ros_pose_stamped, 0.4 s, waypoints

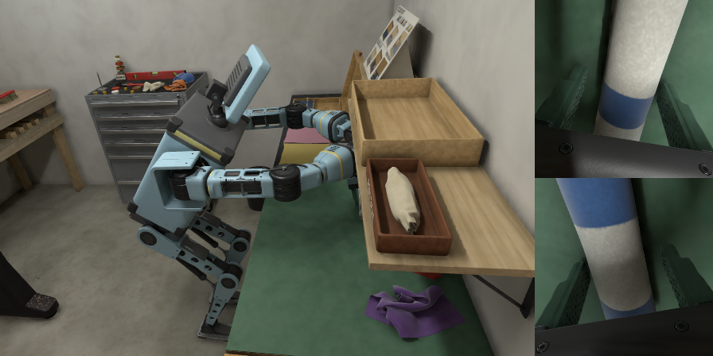R 698 -69 29, 20 -1 -98, 98 -2 20, 66. L 701 88 31, 20 0 -98, -98 5 -20, 66. Base. Camera 541 -1221 833, -16 84 -52, 99 13 -8
right_pose: {position: {x: 0.6982, y: -0.0687, z: 0.0290}, orientation: {x: 0.710, y: 0.697, z: 0.067, w: 0.074}}
right_gripper: {position: 0.0662}
left_pose: {position: {x: 0.7012, y: 0.0875, z: 0.0307}, orientation: {x: -0.687, y: 0.720, z: -0.070, w: 0.074}}
left_gripper: {position: 0.0657}
base: {forward: 0.0000, left: 0.0000, turn_left: 0.000}

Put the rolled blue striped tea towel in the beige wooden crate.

right_pose: {position: {x: 0.7000, y: -0.0684, z: 0.0247}, orientation: {x: 0.711, y: 0.697, z: 0.058, w: 0.065}}
left_pose: {position: {x: 0.7026, y: 0.0875, z: 0.0256}, orientation: {x: -0.688, y: 0.720, z: -0.061, w: 0.065}}
base: {forward: -0.0001, left: 0.0000, turn_left: 0.000}
